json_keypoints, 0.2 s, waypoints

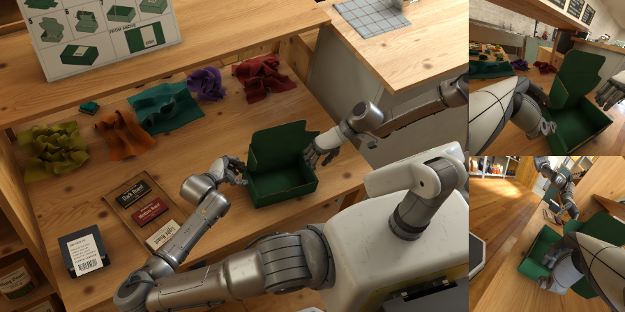R 529 -112 96, -1 10 -99, -1 99 10, 25, tips 15 30 134, 25 71 136, 7 72 135, -11 72 131. L 536 153 124, -8 -75 -66, -99 12 -1, 31, tips 15 -27 134, 25 -75 135, 7 -74 135, -12 -75 131. Base. Camera -277 500 1433, 55 -21 -81, -29 -95 5
{"right": {"points": [529.7, -123.9, 215.8, 529.2, -133.8, 94.1, 528.9, -89.2, 98.7], "thumb": [15.3, 30.5, 133.9], "index": [24.7, 70.7, 135.6], "middle": [6.5, 72.3, 135.1], "ring": [-11.4, 71.8, 131.2]}, "left": {"points": [545.1, 242.4, 202.9, 510.2, 155.6, 123.5, 560.8, 149.7, 124.1], "thumb": [14.8, -27.4, 133.8], "index": [25.0, -74.6, 135.2], "middle": [6.6, -74.4, 135.3], "ring": [-11.5, -75.2, 131.2]}, "base": [0.0, 0.0, 0.000]}

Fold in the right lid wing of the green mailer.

{"right": {"points": [531.1, -136.4, 199.2, 531.4, -138.8, 78.0, 530.4, -105.1, 82.1], "thumb": [15.6, 36.2, 132.4], "index": [24.7, 67.8, 134.6], "middle": [6.5, 71.0, 134.6], "ring": [-11.4, 70.5, 131.2]}, "left": {"points": [497.0, 221.5, 211.8, 460.9, 147.3, 121.3, 509.9, 138.8, 122.3], "thumb": [14.9, -27.7, 133.8], "index": [24.9, -74.2, 135.2], "middle": [6.6, -73.3, 135.4], "ring": [-11.5, -75.0, 131.2]}, "base": [-0.2, -0.2, 0.000]}
